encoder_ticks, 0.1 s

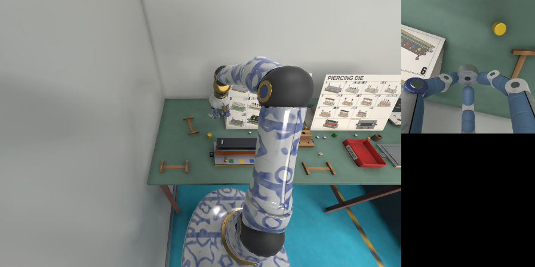R joints 7 31 20 93 -14 48 -60, 596 66 117, 19 2 -98, 20 98 6, 20, tips 0 -24 146, 19 11 146, -7 4 141. Torso joints 520. Base. Camera 15 151 687, 61 0 -79, 0 -100 0
2128,2399,2271,3101,1884,2591,1360,20,0,-24,146,19,11,146,-7,4,141,520,0,0,2048

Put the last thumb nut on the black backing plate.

2164,2378,2309,3127,1893,2607,1252,5,0,-13,142,11,-2,141,-8,4,141,520,0,0,2048
